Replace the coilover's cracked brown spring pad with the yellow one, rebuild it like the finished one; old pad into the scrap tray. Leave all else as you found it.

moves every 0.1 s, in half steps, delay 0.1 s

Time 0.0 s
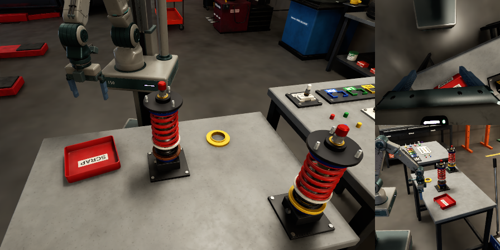C537 R409619446500600499599500484110e419501511

hold
R500482500
R500454500
R500420500
R500394500
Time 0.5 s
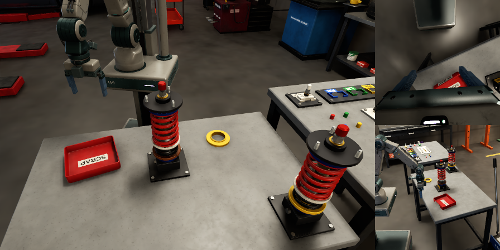C537 R409613446500600499599500484110e420500514

R499380497
R497374497
R493376491502504501500
R486378480500510500460
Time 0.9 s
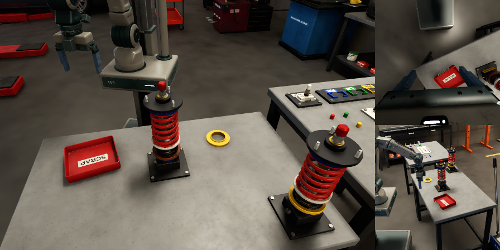C537 R409588446500600499599500484110e423497526

R475386462500516500460
R464394445502522501460
R452408431502530501468
R443422419500534500500
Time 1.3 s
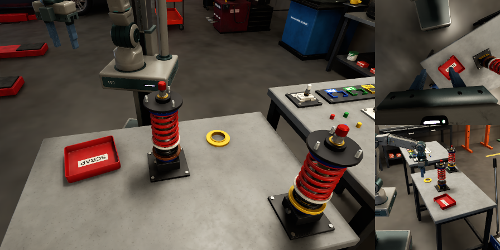C537 R403565438500600500596500472042e422497525

R440432411500538500500
R437438406501538498500
R444450417500534500500
R454462436500528500500
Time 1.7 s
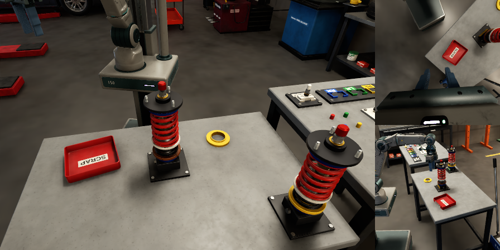C537 R391551420500600500586500448038e416503507

R473478461500518500500
R488492481
hold
hold
